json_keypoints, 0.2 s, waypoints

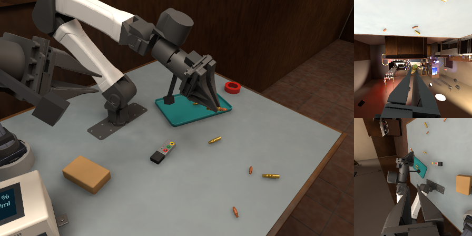R 286 81 323, 1 86 -50, 11 -50 -86, 19. L 352 362 158, 93 5 -37, 2 98 20, 9. Camera 584 -111 527, -46 64 -62, 79 62 5
{"right": {"points": [284.6, -22.4, 383.4, 283.8, 91.2, 339.9, 287.9, 71.4, 306.1]}, "left": {"points": [240.3, 355.7, 202.2, 352.2, 376.3, 161.3, 351.5, 348.1, 155.4]}}

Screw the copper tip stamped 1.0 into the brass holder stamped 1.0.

{"right": {"points": [284.6, -22.4, 383.2, 283.7, 91.1, 339.6, 287.9, 71.4, 305.8]}, "left": {"points": [237.0, 374.9, 193.2, 338.8, 411.1, 139.6, 342.9, 387.2, 136.7]}}
